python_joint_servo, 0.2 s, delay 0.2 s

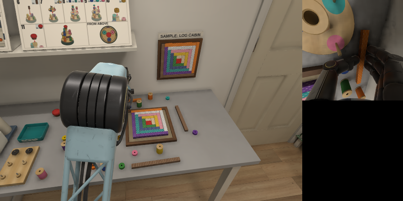R joints 2 28 20 94 -8 39 -5, 817 188 7, 34 15 -93, 85 38 37, 19, tips 0 8 164, 30 51 178, 0 50 178, -30 50 178. Torso joints 142. Camera 92 -165 679, 75 19 -63, 25 -97 1
arm.servo_j([0.040, 0.480, 0.346, 1.640, -0.145, 0.677, -0.079])
arm.gripper.move(0.019)
arm.move_thumb(0.000, 0.008, 0.164)
arm.move_index(0.030, 0.051, 0.178)
arm.move_middle(0.000, 0.050, 0.178)
arm.move_ring(-0.030, 0.050, 0.178)
torso.move(0.142)

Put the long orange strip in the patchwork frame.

arm.gripper.move(0.010)
arm.move_thumb(0.000, 0.008, 0.165)
arm.move_index(0.030, 0.039, 0.178)
arm.move_middle(0.000, 0.042, 0.179)
arm.move_ring(-0.030, 0.041, 0.178)
